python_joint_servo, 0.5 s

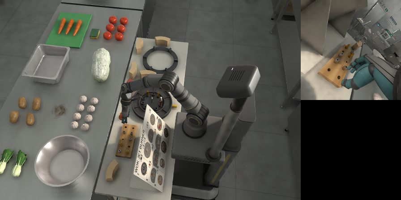R joints 20 38 6 94 38 60 -122, 482 -12 105, 0 -1 -100, 11 99 -1, 31, tips 13 18 105, 18 61 106, 3 61 106. Torso joints 573. Base. Camera 181 781 1560, 10 -55 -83, -99 -16 -1
arm.servo_j([0.355, 0.669, 0.108, 1.646, 0.658, 1.051, -2.130])
arm.gripper.move(0.031)
arm.move_thumb(0.013, 0.018, 0.105)
arm.move_index(0.018, 0.061, 0.106)
arm.move_middle(0.003, 0.061, 0.106)
torso.move(0.573)
base.move(0.000, 0.000, 0.000)

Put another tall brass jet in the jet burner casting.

arm.servo_j([0.109, 0.728, 0.217, 1.611, 0.653, 0.893, -1.959])
